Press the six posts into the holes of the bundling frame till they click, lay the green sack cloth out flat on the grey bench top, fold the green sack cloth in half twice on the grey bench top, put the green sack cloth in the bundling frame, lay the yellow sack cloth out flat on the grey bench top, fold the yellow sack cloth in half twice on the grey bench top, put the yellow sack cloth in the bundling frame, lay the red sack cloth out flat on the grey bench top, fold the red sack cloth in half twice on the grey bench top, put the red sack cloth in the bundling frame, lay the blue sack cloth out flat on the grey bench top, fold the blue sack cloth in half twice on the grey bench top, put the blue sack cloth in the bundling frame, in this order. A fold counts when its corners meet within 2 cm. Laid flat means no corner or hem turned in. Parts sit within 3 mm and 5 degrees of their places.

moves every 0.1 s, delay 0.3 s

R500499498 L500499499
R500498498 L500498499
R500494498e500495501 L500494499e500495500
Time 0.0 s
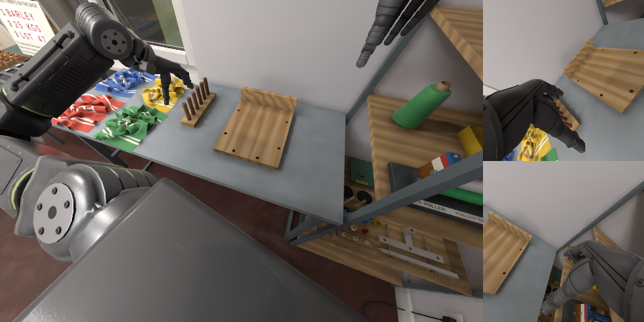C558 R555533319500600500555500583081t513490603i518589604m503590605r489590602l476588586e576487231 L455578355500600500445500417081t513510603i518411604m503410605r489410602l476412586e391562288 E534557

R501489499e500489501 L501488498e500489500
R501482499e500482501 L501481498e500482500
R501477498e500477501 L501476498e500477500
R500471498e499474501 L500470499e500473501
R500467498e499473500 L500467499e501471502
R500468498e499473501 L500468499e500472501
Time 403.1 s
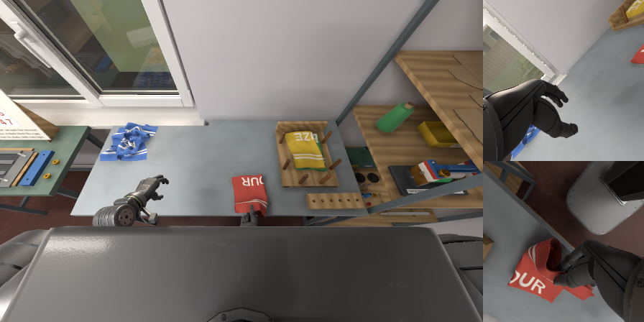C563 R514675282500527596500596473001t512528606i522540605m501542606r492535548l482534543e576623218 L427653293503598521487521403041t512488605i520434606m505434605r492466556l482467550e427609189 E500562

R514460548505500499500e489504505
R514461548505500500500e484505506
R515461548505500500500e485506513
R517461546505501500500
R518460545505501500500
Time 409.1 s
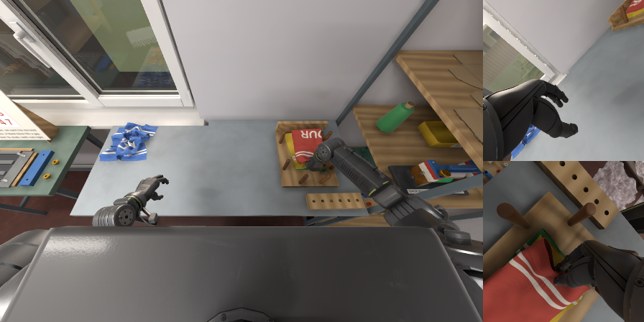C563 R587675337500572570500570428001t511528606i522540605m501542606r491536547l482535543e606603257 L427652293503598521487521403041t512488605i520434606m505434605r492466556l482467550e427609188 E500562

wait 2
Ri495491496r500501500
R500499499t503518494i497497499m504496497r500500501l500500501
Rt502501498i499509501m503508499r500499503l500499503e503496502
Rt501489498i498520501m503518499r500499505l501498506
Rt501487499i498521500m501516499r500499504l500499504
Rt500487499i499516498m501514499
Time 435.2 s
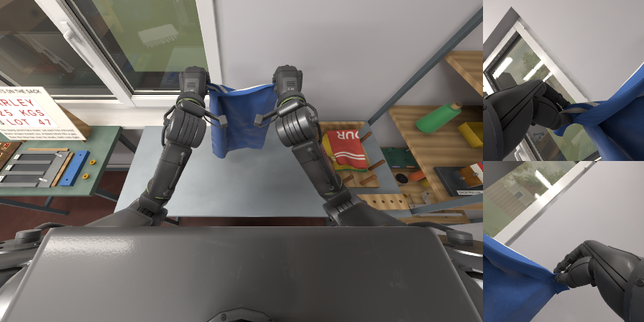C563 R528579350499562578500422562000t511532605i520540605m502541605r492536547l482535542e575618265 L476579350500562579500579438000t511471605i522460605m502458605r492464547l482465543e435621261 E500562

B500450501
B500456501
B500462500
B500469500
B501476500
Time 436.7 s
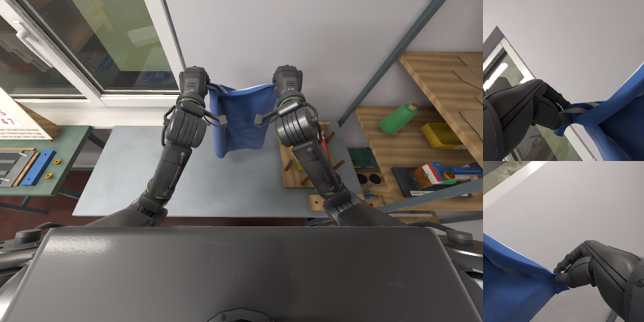C563 R528579350500562578500422562000t511532605i520540605m502541605r492536547l482535542e576618265 L476579350500562579501579438000t511471605i522460605m502458605r492464547l482465543e435621261 E500562

R502504526 L500504527
R505508544499500500500 L501507545499500500500
R507510556 L502510557
R507511564499501500500e495483530 L503511564499501500500e501479537
R508512566499501500500 L502512567499501500500e497474541
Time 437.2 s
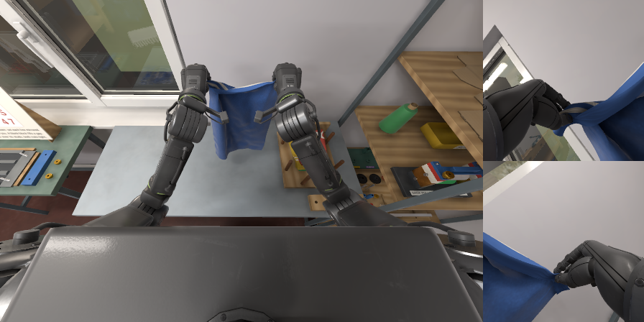C563 R529580358500562578500422562000t511532605i520540605m502541605r492536547l482535542e575616268 L476580357499562579500579438000t511471605i522460605m502458605r492464547l482465543e436619265 E500562

R508514565 L501513567499501500500e502473539
R508518558498500500500 L500517560498501500500e513479531
R506527528497500500500 L501526528497501500500e512495509
R505535492496500500500 L501535492495500500500e503512486
R503539461495500500500 L501540461495500500500
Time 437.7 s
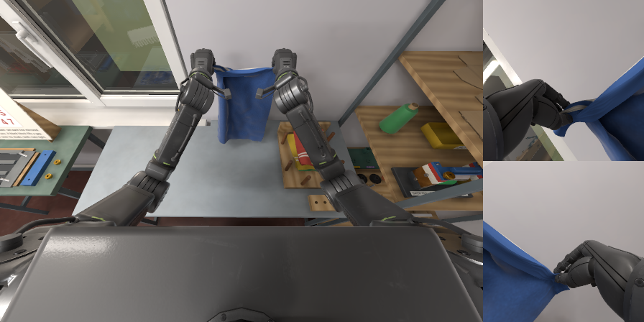C563 R532586382500564577500423564000t511532605i520540605m502541605r492536547l482535542e573610278 L477586382500564577500577436000t511471605i522460605m502458605r492464547l482465543e437612277 E500562

R501538445495500500500 L500538446495500500500
R500539441496500500500 L500539441496500500500
R500541443495500500500 L499541442495500500500
R500544445493500500500 L499544445493500500500
R500545447490500500500 L500545447490500500500e489514453
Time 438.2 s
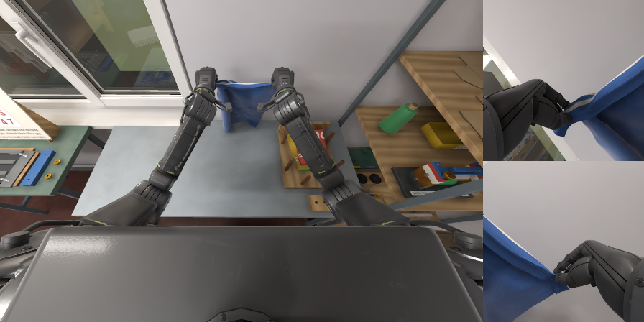C563 R533602373500569573500427569000t511532605i520540605m502541605r492536547l482535542e575616268 L477602373500569573499573431000t511471605i522460605m502458605r492464547l482465543e437618268 E500562

R500546447489501500500 L500547447488500500500
R500547447488501500500e509507455 L499547447488500500500
R499548447489500500500 L499548448489500500500
R499548448489500500500 L499548448489500500500
R499548448490500500500 L500548448490500500500
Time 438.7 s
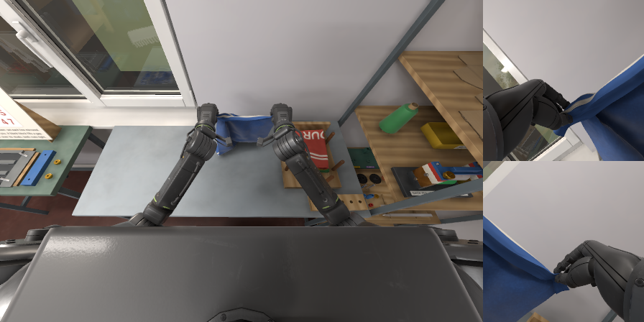C563 R533621350500577563500437577000t511532605i520540605m502541605r492536547l482535542e578623247 L477621351500577563499563423000t511471605i522460605m502458605r492464547l482465543e433624247 E500562

R500548448489500500500 L500548448490500500500
R500547448489500500500e506496458 L500547448489500500500e494496456
R500547448488500500500 L500547448488500501500e494494460
R499546448488500500500 L499547448488500501500e494493462
R499547448488500500500 L499546448488500500500e496492463
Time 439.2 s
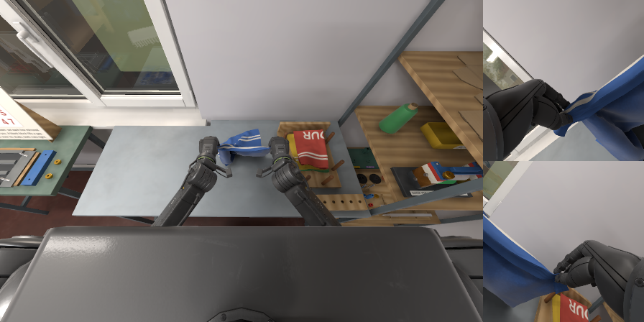C563 R533640331500585552500448585000t511532605i520540605m502541605r492536547l482535542e580624231 L477640331501585553499553415000t511471605i522460605m502458605r492464547l482465543e432625230 E500562

R499546447488500500500 L500546448488500500500e497490464
R500545447488500500500 L500545447488500500500e498489466
R500544447487500500500 L500545447487500500500e499489469
R500544447486500499500 L499544446486500500500e499489471
R499543445486500499500 L499542446486500500500e499489473
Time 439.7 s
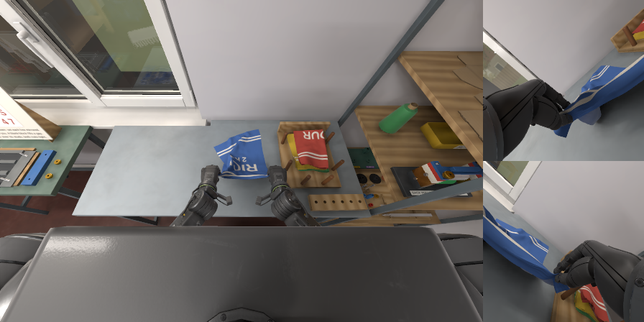C563 R533660309500593537501463593000t511532605i520540605m502541605r492536547l482535542e582621215 L477660309500593538499538407000t511471605i522460605m502458605r492464547l482465543e429622214 E500562

R499541444488500500500 L499541444488500500500e500487473
R499536442492500500500 L499536442492500501500e502485469
R500530442 L500530441e504482466
R500522448498500500500 L500523448498500500500
R500516458 L500516458
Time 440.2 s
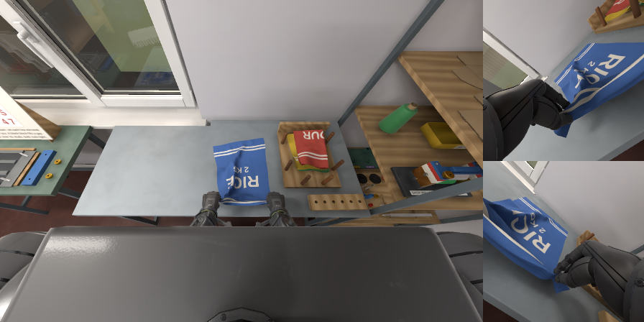C563 R533679283500598519500481598000t511532605i520540605m502541605r492536547l482535542e582615200 L476679284500598519499519402000t512471605i522460605m502458605r492464547l482465543e429616198 E500562

R499510474 L500510474499500500500
R499505488499500500500
hold
hold
hold
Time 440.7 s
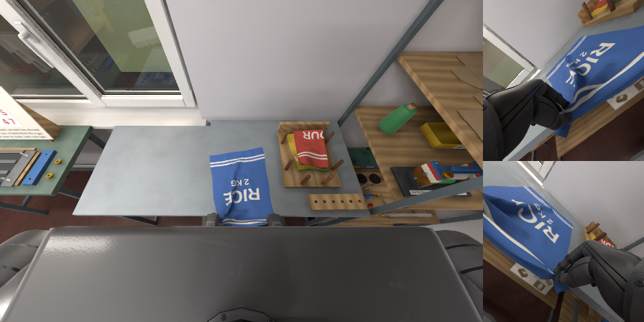C563 R533686268500598518500482598000t511532605i520540605m502541605r492536547l482535542e580610191 L476686268500598518499518402000t512471605i522460605m502458605r492464547l482465543e431611190 E500562

hold
hold
R501500502 L500500502
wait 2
R500500501
hold
